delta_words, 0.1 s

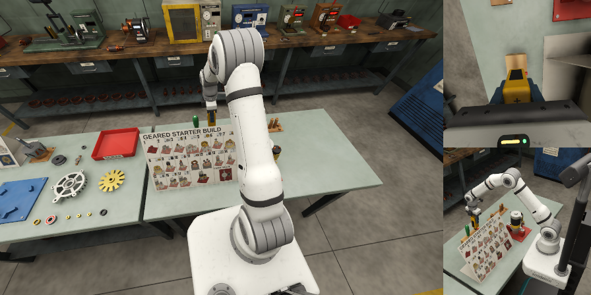R -53 600 657, 0 100 0, 14 0 -99, 42. Base. Head -15 53. Camera 782, 0 80 60, 100 0 0

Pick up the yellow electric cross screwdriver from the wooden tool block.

R up 8 close 10 B500500500 E500500
